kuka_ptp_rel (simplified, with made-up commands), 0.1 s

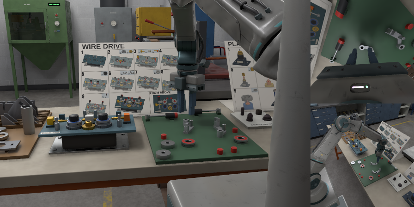R joints -29 53 -40 84 38 57 33, 649 50 63, 0 0 -100, -81 -59 0, 33. Torso joints 540. Base. Camera -304 320 358, 95 -17 -27, -17 -98 -1

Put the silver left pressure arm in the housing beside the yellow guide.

PTP_REL {A1 0.04, A2 0.21, A3 0.07, A4 -0.01, A5 0.14, A6 -0.15, A7 0.15}
